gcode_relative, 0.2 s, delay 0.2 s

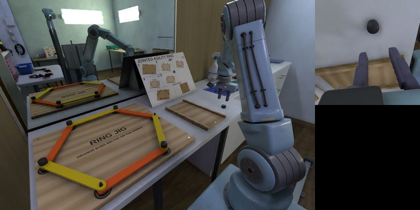R 385 -335 70, 0 1 -100, -100 0 0, 34. Base. Camera 25 400 399, 70 -56 -44, -63 -77 -3

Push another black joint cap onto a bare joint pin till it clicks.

G91 G1 X-0.3 Y-3.3 Z-1.9
